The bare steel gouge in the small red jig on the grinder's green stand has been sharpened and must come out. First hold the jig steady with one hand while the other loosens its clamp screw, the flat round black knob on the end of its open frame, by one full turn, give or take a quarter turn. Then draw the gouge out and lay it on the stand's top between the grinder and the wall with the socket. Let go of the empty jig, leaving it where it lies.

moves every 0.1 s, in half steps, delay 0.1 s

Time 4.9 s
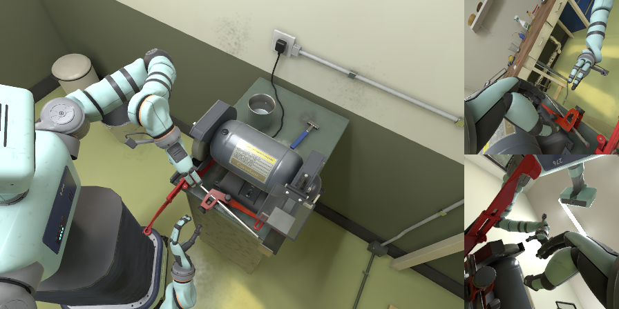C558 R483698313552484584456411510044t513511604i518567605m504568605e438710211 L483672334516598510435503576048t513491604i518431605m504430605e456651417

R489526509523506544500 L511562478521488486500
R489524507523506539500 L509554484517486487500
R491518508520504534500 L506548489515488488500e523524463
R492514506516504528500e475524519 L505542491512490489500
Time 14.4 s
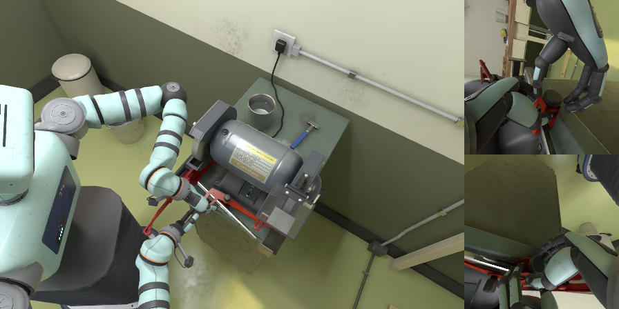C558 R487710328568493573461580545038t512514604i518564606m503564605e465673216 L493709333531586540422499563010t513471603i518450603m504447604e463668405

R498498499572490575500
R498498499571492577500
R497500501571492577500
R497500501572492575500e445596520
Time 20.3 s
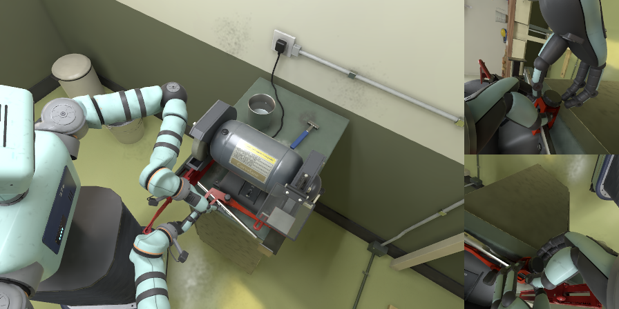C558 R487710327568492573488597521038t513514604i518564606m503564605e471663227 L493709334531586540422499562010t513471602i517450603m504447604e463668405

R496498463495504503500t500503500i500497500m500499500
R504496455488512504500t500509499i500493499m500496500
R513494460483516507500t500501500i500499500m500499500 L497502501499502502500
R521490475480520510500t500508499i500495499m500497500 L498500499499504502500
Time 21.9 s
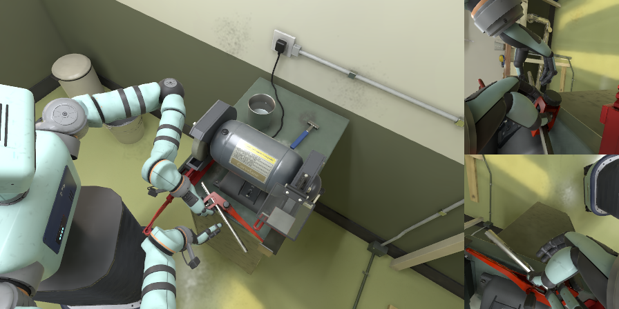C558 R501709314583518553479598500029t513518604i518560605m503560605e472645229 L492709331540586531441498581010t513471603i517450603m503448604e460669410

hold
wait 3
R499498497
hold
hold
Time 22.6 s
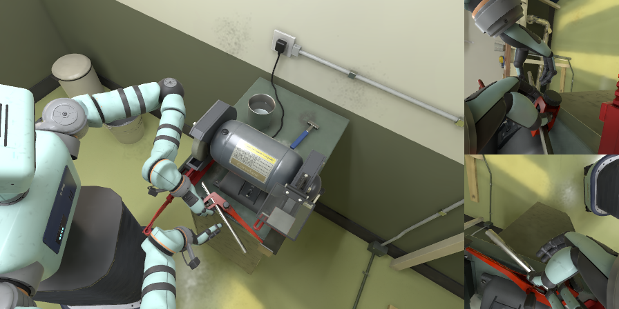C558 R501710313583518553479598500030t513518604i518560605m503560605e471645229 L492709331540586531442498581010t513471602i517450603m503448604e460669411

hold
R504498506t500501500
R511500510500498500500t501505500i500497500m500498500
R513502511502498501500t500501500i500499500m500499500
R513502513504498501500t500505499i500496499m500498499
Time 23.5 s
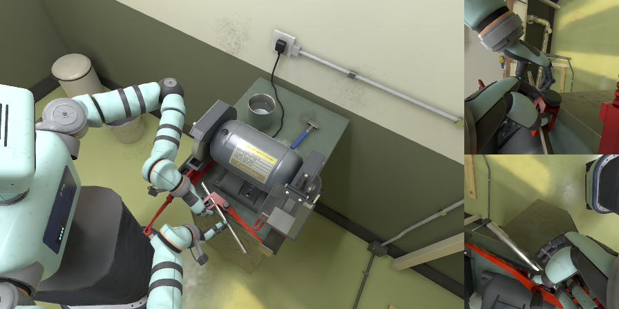C558 R506711317582517555478598502027t513520604i518559605m503560605e472647231 L492709331540586531442498581010t513471602i517450603m503448604e460669411

R503498503
hold
hold
Rt500504500i500498500m500498500
Rt500506500i500496500m500496500
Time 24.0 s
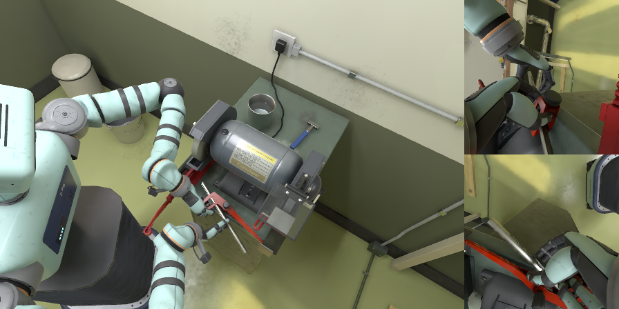C558 R507711318582517555478598501028t513519605i518559605m503560605e473647231 L492709331540586531442498581010t513471602i517450603m503448604e460669411

Rm500496500
Rt500505500i500496500m500496500
Rt500504500i500496500m500496500
Rt500504500i500496500m500496500
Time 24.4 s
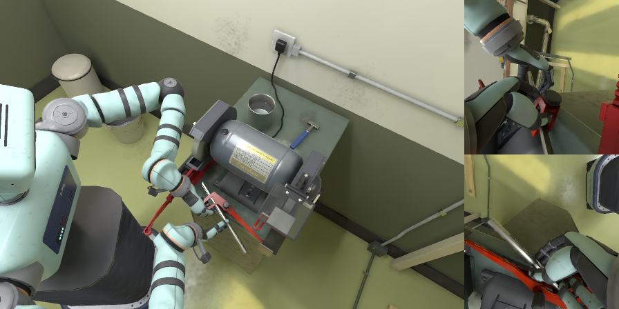C558 R507711318582517555478598501016t513526605i518554605m503555605e473647231 L492709331540586531442498581010t513471602i517450603m503448604e460669411

Rt500505500i500496500m500496500
Rt500505500i500496500m500496500
Rt500501500i500496500m500495500
Rt500502499i500499500m501500500
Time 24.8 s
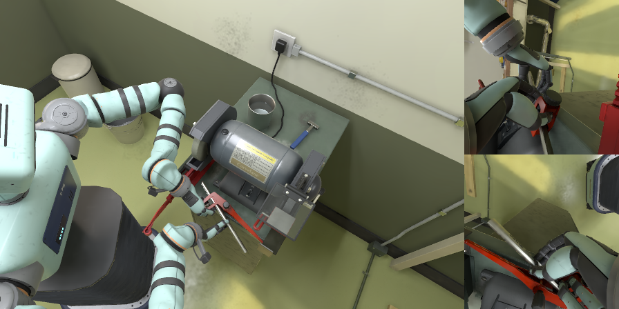C558 R507711318582517555478598501011t513528605i518551605m503551605e473647231 L492709331540586531442498581010t513471602i517450603m503448604e460669411

Rt501512496i500494498m500497499
Rt502522491i499488495m501495497
Rt503527488i499484493m500491496
Ri499484493
Ri499484493m500491496
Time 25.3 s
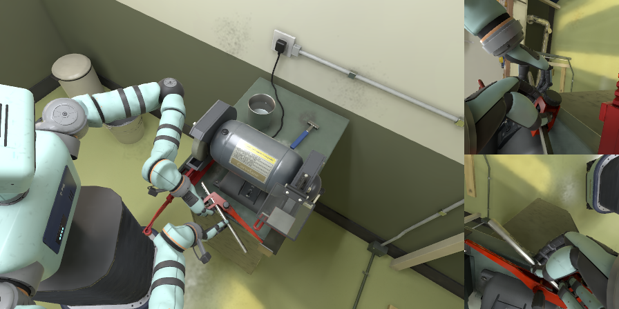C558 R507711318582517555478598501007t513531604i518550605m503550605e473647231 L492709331540586531442498581010t513471602i517450603m503448604e460669411

Lt500482494i500512496m501509496
hold
hold
hold
R503496492498500499500
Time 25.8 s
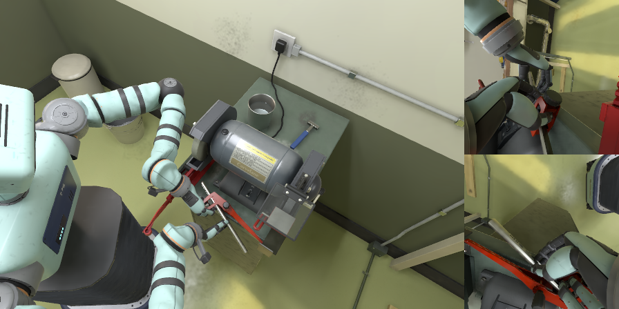C558 R507711318582517555478598501007t513531604i517550605m503550605e473647231 L492709331540586531442498581010t512472603i518450603m503448604e460669411

R507496485496500499500
R512496477497500497500
R516496470497500497500
R520496465
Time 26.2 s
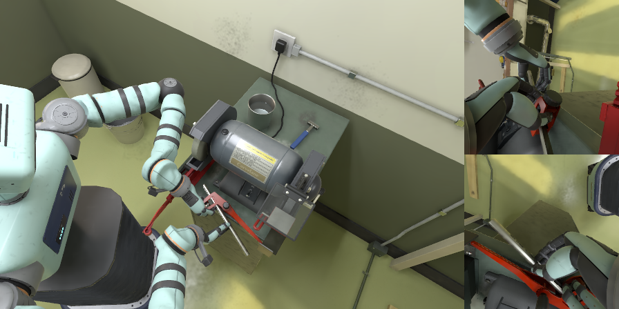C558 R508711315582518555479598499006t513531604i517550605m503550605e472646229 L492709331540586531442498581010t512472603i518450603m503448604e460669411

R524498460498500499500
R524500460
R523500461
R523500463
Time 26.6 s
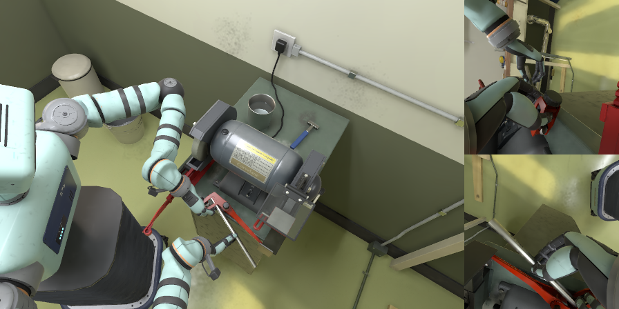C558 R515712306582518555480598498006t513531604i517550605m503551605e469644222 L492709331540586531442498581010t512472603i518451603m503448604e460669411

R520500465
R516500470
R515500473
R512498477
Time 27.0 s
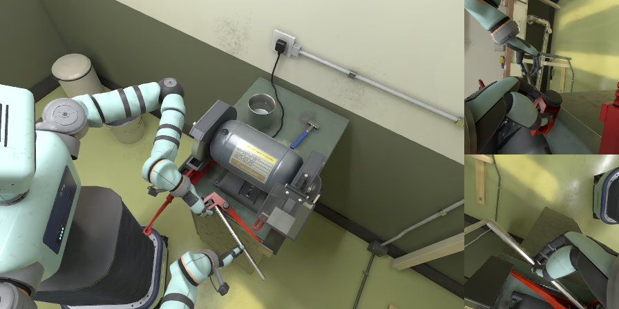C558 R519712299582518555480598498006t512531604i517550605m503551605e467644218 L492709331540586531442498581010t512472603i518451603m503448604e460669411

R511498480
R508498484
R506498487
R503498492
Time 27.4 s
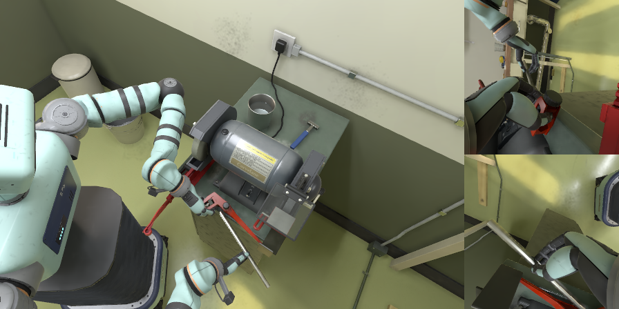C558 R522713294582518555480598498007t512532604i517550605m503551605e465643216 L492709331540586531442498581010t512472603i518451603m503448604e460669411

hold
hold
hold
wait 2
R497494501
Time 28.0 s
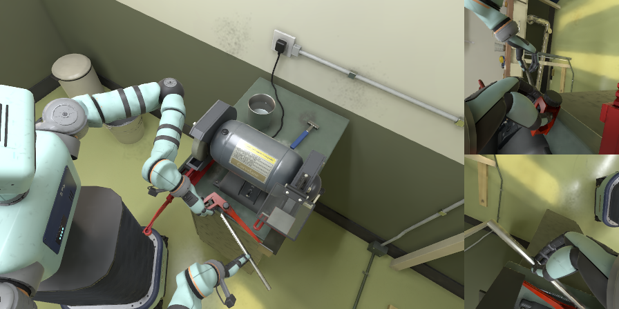C558 R522713293582518555480598498007t512532604i517550605m503551605e465643216 L492709331540586531442498581010t512472603i518451603m503448604e460669411

hold
hold
hold
R496494494 L497498501500496500500t502481493
R496492488 L499498504500490500500
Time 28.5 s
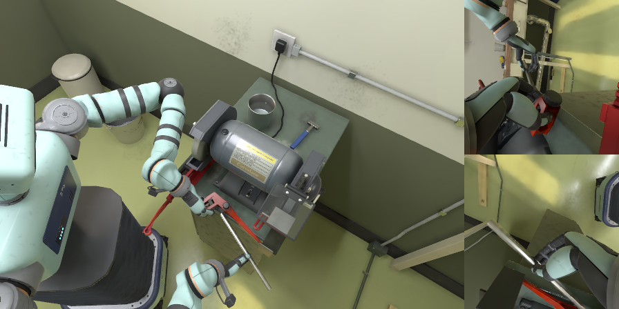C558 R522713294582518555480598498007t512532604i517550605m503551605e465643216 L492709331540586531442498581010t512472603i518451603m503448604e460669411

R494490481t504523489i500483493m501490495 L501498504499482502500
R491488476 L502498507499476502500
R492486472 L501498509500474500500
R492488472 L501498509500474500500
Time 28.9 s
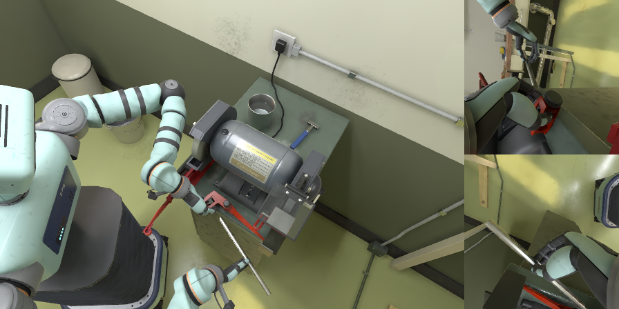C558 R521711289582518555480598498006t512531604i519549605m504551605e462641211 L492709332535586536430499572010t511472603i518451603m503447604e462669407

R491488476 L502498507502480501500i499510497
R494488479 L500498506501486503500t502486496i499508498m500508497
R496490482 L499498504497492503500t501495499i500503499m500503499
R494492485 L499496504496498505500t500501500i500499500m500499500
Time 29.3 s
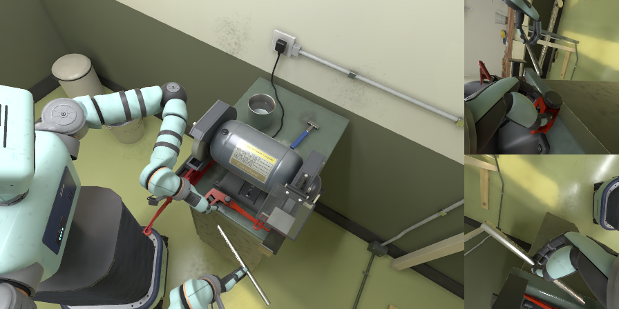C558 R520709283582518555480598498006t512531604i519549605m504551605e458639207 L493709333530587540422499562010t511472603i518451603m503447604e463669405

R496492492 Li500498500
L497496501499500502500t500501500i500498501m500498500
R497496501 L498496499t500501500i500497501m500498500
L501494498t500505500i501492501m500494500
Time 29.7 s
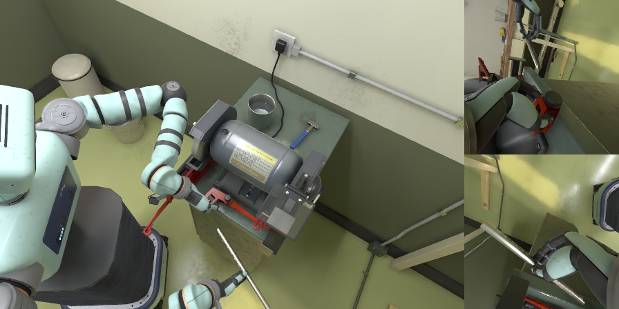C558 R520709281582518555480598498006t512531604i519549605m504551605e457638207 L493709334528588538422498562015t512475603i518450603m503445604e463668406

L503494497t501514501i500482502m500488501
Rt505524489i497485493m500489494 L503494497t501523500i500473501m500484501
L501494496t501524500i500476501m500483501
L499494497t500515500i500486500m500486500
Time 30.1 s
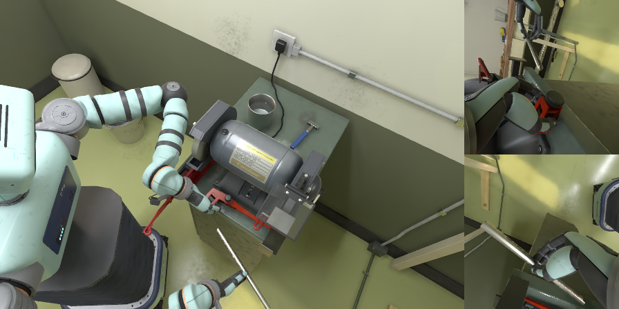C558 R520709281582518555480598498007t512531604i518549605m504551605e457638207 L494708333528588538422498562047t513491604i518429605m503432605e463668405

L498494499
hold
hold
hold
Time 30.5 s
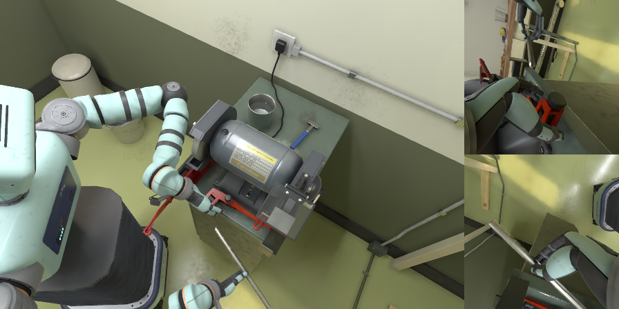C558 R520709281582518555480598498006t513531604i515550605m503550604e457638207 L494708333528588538422498562068t512501604i518420605m503421605e463668405

L496478499
R497494501 L494456494498500499500t501496500i500504500m500503500
R494486504501504498500i501483492m500491496 L493432489494496500500t501491500i500510500m500509500
R489478509501508498500 L494410485489490503500t500487500i500513500m500512500
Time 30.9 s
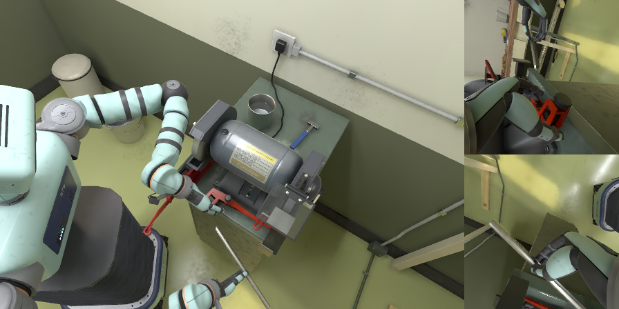C558 R520708282582518555480598498006t513531604i515550605m503550604e457638207 L494704332528588538422498562067t512501604i518421605m503421605e464665404

R485470512499510497500 L496400482482484504500t500487500i500513500m500512500
R484462516499512497500 L498398480477480505500t500488500i500512500m500512500
R482454522499516497500t503524489i503482492m501494497 L504402476476478509500t500491500i500505500m500505500
R479448525499518497500 L509408472477476511500t500497500i500504500m500505500
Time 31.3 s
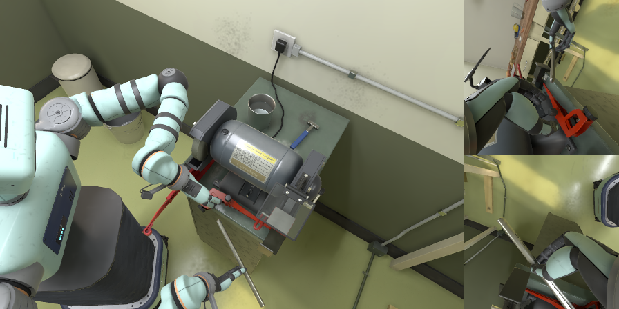C558 R517702284587517547482598499006t514531604i513550604m502548604e458635208 L493681327520594527414504551036t513486604i518438605m503436605e465646401

R475438530499522496500 L513414468479474512500t500498500m500503500
R473432531497524495500 L513420466481474513500m500502500
R472432533497524495500t502524489 L515428467484476511500t501490498i499507499m500504499
R470432532498526493500 L515436469485478512500t500499500i500501500m500501500
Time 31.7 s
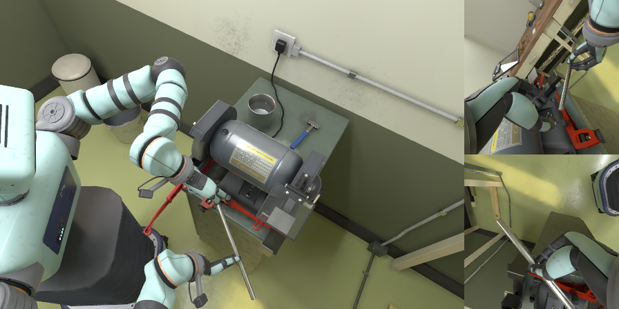C558 R513690289593515533484599500006t514531604i514550605m502549604e459629214 L496665320507598516406501535031t513483604i518440605m503440605e465635395

R471434530498526493500 L513444473487480513500t500492498i500505499m500504499
R473438531499522496500 L513452475488482511500t499503501i500497501m500499501
R473444529499520496500t501524489e496448558 L511460478491486508500e503486467
R475448525497520495500 L510464482494488506500
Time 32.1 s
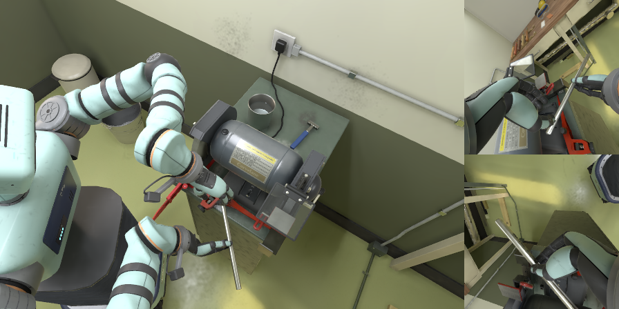C558 R507675296598511514489599501006t513531604i514550605m502549604e460614229 L500651313495600506402494518023t513478604i518443605m503442605e465625384

R478452522497518495500 L507470485494490506500m500499500
R479456520499516496500 L504478489494492504500
R479460518499516496500 L500488494
R482462517499514496500 L498494499
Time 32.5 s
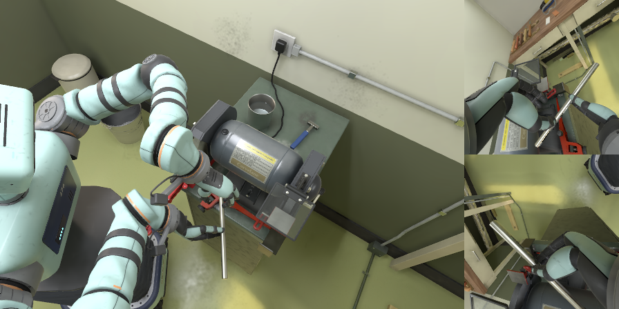C558 R502665300600507500493600501006t511531604i514550605m502550604e456605239 L501646309490599502401490512028t512481605i518440606m503440605e464622380

R484466516499512496500 L497496501
R485472514499510496500
R486476510499510497500
R489478509501508498500
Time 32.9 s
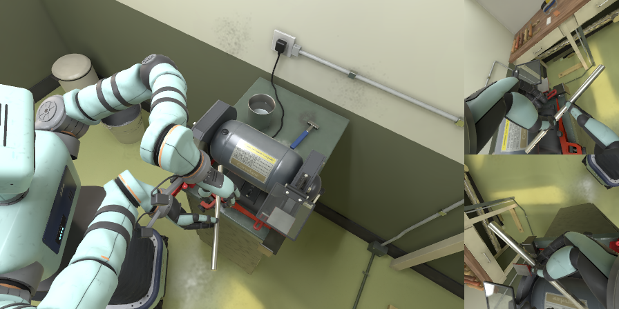C558 R499660302600505492495600500006t511531604i514550604m502550604e454601245 L501646309490599501401490512028t512481605i518440606m503440605e464622380

R492486506
hold
hold
hold
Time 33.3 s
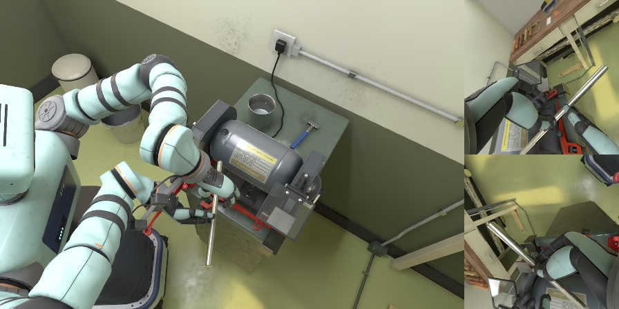C558 R498657304599504488496600501006t510531604i514550604m502550604e452599247 L501646309490600501401490512028t512481605i518440606m503440605e464622381

hold
L496510501498496499500
L495522503498494499500
L495526503497494501500
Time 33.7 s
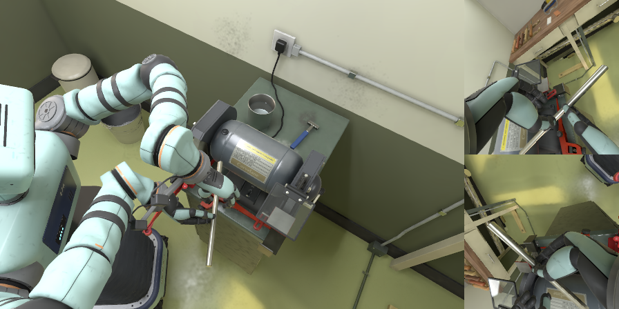C558 R498657303599504488496600501006t510531604i514550604m502550604e452599247 L501648309490600501401490510028t512481605i518440606m503440605e465624381

L496526501499494502500
L496524501500496500500
L494520500
L494514500
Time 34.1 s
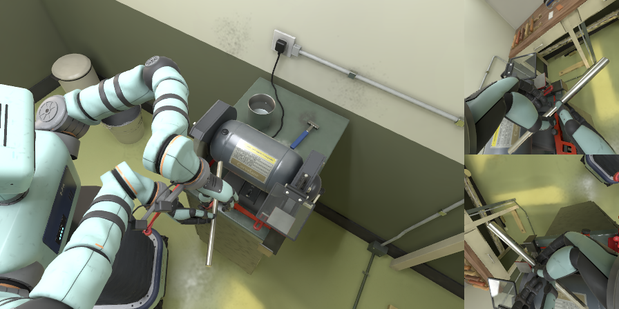C558 R498657303599504488496600501006t510531604i514550604m502550604e452599247 L501654310490599500401490507028t512481605i518440606m503440605e465626383

L496510501
hold
hold
Lt500496500i500504500m500503500
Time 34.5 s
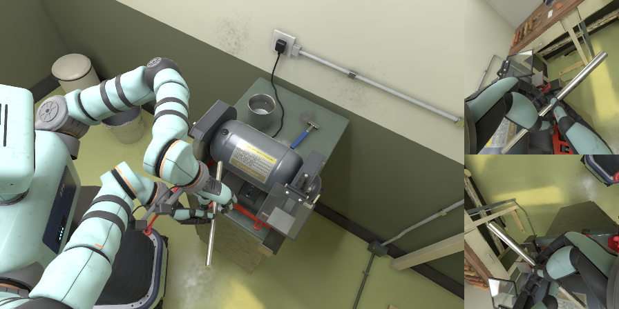C558 R498657303599504488496600501006t510531604i514550604m502550604e452599247 L500656310490599500401490507028t512481605i518440606m503440605e466627383

Lt500494500i500506500m500505500
Li500506500m500505500
Lt500495500i500507500m500506500
Lt500495500i500507500m500506500
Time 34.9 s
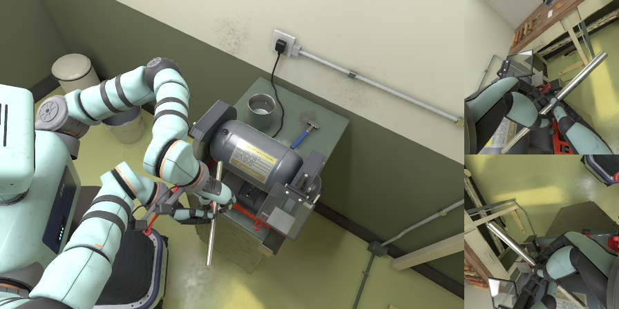C558 R498657303599504488496600501006t510531604i514550604m502550604e452599247 L500656310490599500401490507016t512475605i518447606m503446605e466627383

Lt500495500i500507500m500506500
Lt500495500i500504500m500506500
Lt500499500i500501499m500506500
Lt501495499i500506498m500502499
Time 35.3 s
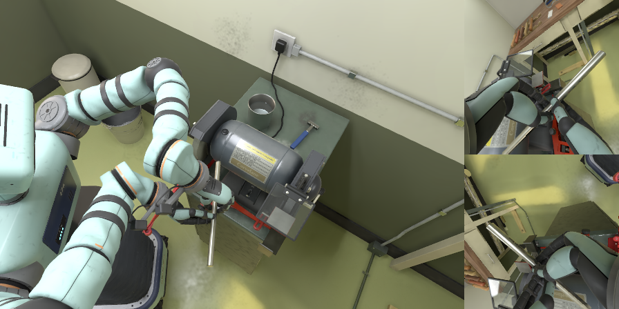C558 R498657303599504488496600501006t510531604i514550604m502551604e452599247 L501656310490599500401490507009t512472605i518450606m503451606e466627383

Lt502486495i499512496m501504497
Lt503477490i499517493m501506496
Lt503475489i499518492m501508496
Li499518492
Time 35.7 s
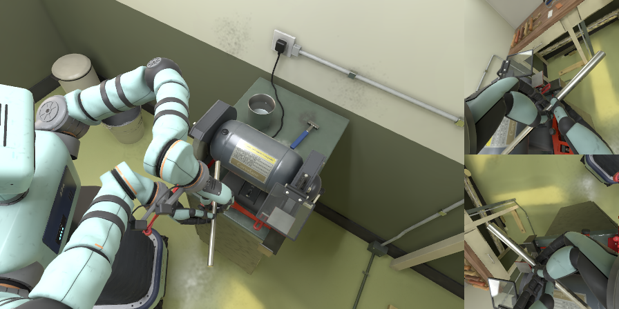C558 R498657303599504488496600501006t510531604i514549604m502550604e452599247 L501657310490599500401490507006t513470604i517452606m504452605e466627383

hold
Li502518492
Lt503476489
hold
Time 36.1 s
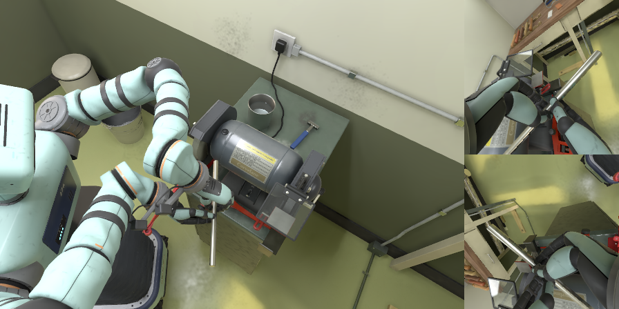C558 R498657303599504488496600501006t511531604i514549604m502550604e452599247 L501657310490599500401490507005t513470604i520452606m504452605e466627383

hold
hold
R498496499i503482492m501493498
hold
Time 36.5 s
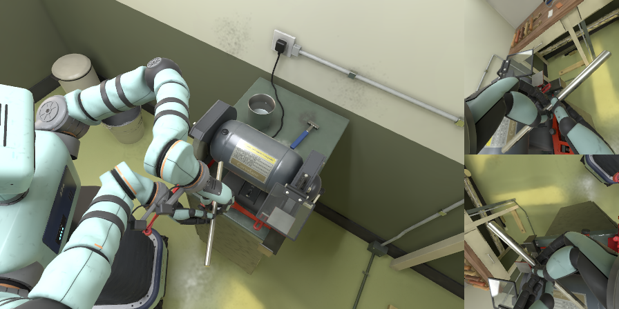C558 R498657303599504488496600501006t510531604i514549604m502550604e452598247 L501657310490599500401490507005t513470604i522453606m504452605e466627383

hold
hold
Rt502515494i503488495m500495498
Rt500503500i501498500m500499500
Rt500499500i499501500m500501500
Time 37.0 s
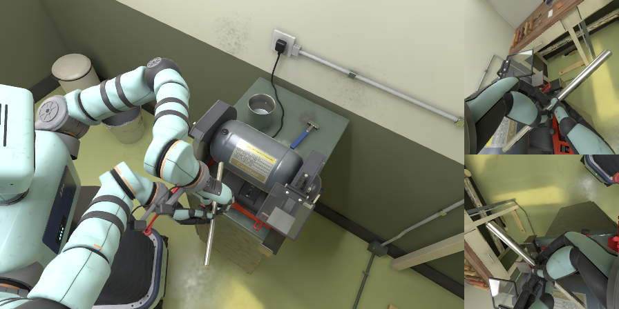C558 R498657303599504488496600501007t510530604i515549604m502550605e452598247 L501657310490599500401490507005t514470604i522453606m504451605e466627383

Rt500499500i498502500m500502500
Rt500499499i499503500m500503500
Rt500499499i499503500m500503500
R497498501t501491499i500509500m500508500
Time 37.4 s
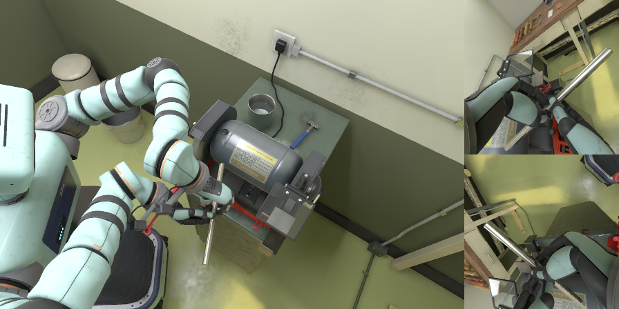C558 R498657303599504488496600501012t510528604i514552605m502553605e452598247 L501657310490599500401490507005t513470604i522453606m504451605e466627383

Rt502490500i502509500 Lt504476489m500509495
Rt502492500i502506500m501505500
Ri503502501
Rt501496500i502503500m501503500
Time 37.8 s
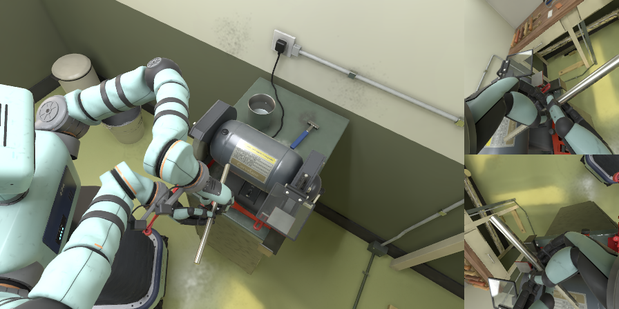C558 R498657303599504488496600501028t512519604i515560605m503560605e452598247 L500657310490599500401490507005t512471604i522454605m504451605e466627383

Ri502503500m500503500
Ri501503500
hold
Lt506476489i494517492
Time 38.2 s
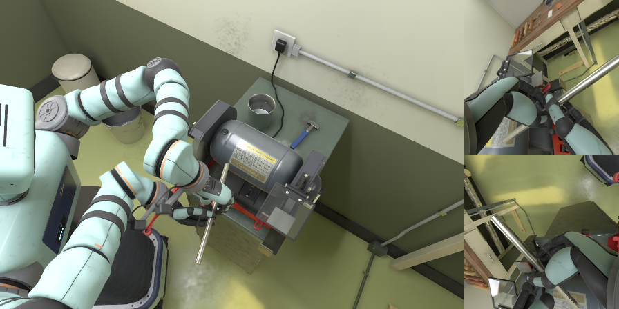C558 R498657303599504488496600501034t512516604i517563605m503563605e452598247 L500657310490599500401490507005t513471604i522454605m504451605e466627383

hold
R494498500
R483496501
R473496499t500495500i500504500m500505500
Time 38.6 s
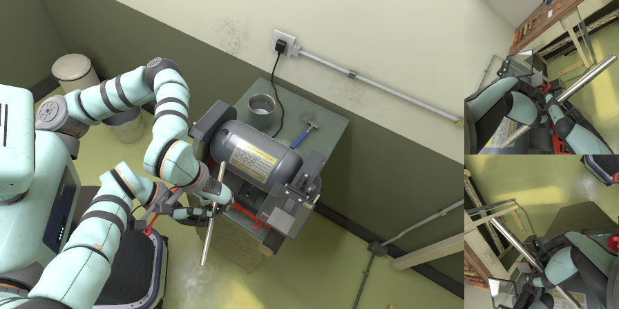C558 R498657303599504488496600501035t512516604i517563605m503563605e452598247 L501657310490599500401490507005t514470604i521453606m504451605e466627383

R466496493t500491500i500509500m500509500
R471496486 L497494503
R482496479 L499488510498502499500
R491496478 L501482522499504497500
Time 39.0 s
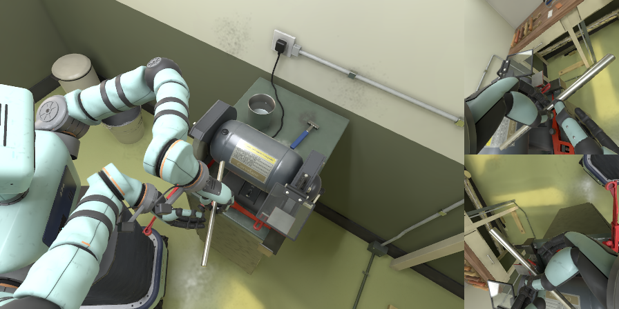C558 R491657301599504489496600501050t512509604i518571605m503571605e449596246 L500656310490599499401490507005t514470604i520453606m504451605e465627384

R496496480 L503476530499504497500
R499496485 L504470539499506497500
L505466548497508497500
L504464556497510497500
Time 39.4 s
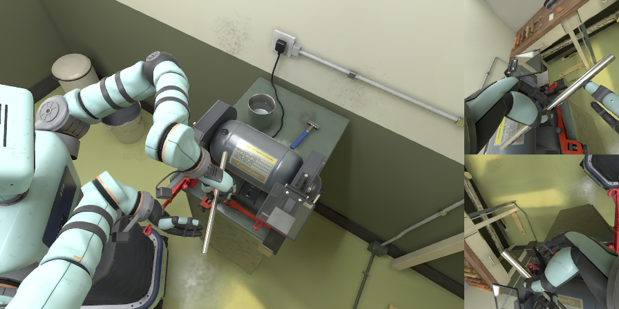C558 R491657297599504488496600501052t512507604i518572605m503572605e448596242 L502651318492600499401492512005t514470604i520453606m504451605e463627392

L505464567497510497500t505476489i496519490
L504464577497512497500
L503468587497514497500e478524566
L503470594497512497500i498518492m500508497e473528569
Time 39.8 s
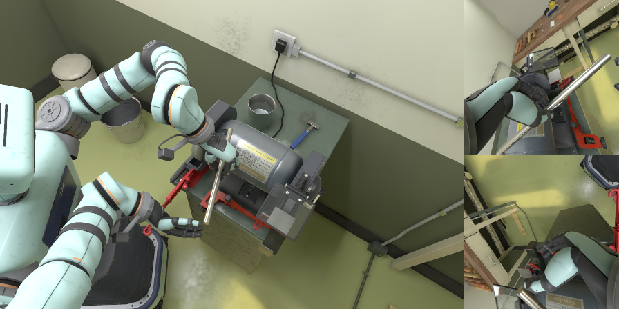C558 R491657297599504488496600501052t512507604i518572605m503572605e448596242 L503645331494600496402495519005t514470604i518453606m504452605e460628402

Re504506499 L504476596497512497500e468528565
L501480597497512497500e463528561
L499488599499512497500t502476490i497520491
L497494598501512498500
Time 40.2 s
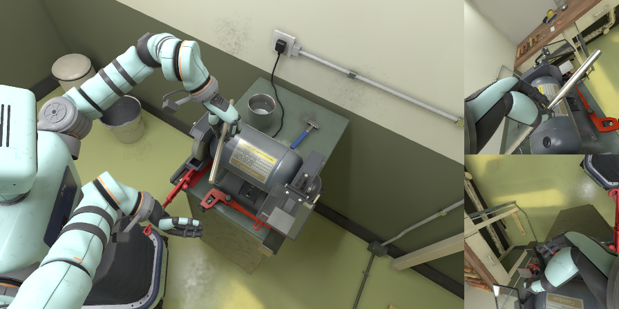C558 R491657298599504488496600501052t512507604i518572605m503572605e448596242 L505640355496600493405499530005t516470604i520452606m504453605e449635421

L497498598501510498500
L497500596499510497500
L495506597499510497500
L495508597501510498500
